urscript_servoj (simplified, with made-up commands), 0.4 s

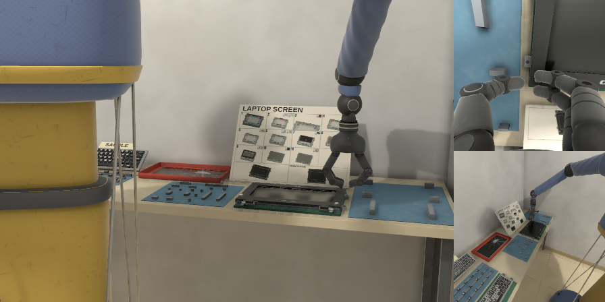R joints 56 82 -94 80 -52 2 21, 503 -853 24, 0 0 -100, 39 92 0, 15, tips 0 -20 159, 15 18 160, -15 18 160. Torso joints 915. Base. Camera -1107 -268 442, 98 -12 -18, -12 -99 0
servoj([0.9828, 1.4350, -1.6339, 1.3887, -0.9149, 0.0284, 0.3665])
rq_move(230)
set_thumb([0.000, -0.020, 0.159])
set_index([0.015, 0.018, 0.160])
set_middle([-0.015, 0.018, 0.160])
set_torso([0.915])
set_base([0.000, 0.000, 0.0000])

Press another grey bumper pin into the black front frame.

servoj([0.9967, 1.4272, -1.6195, 1.3966, -0.9431, 0.0159, 0.3791])
set_index([0.015, 0.019, 0.161])
set_base([0.000, 0.000, 0.0001])
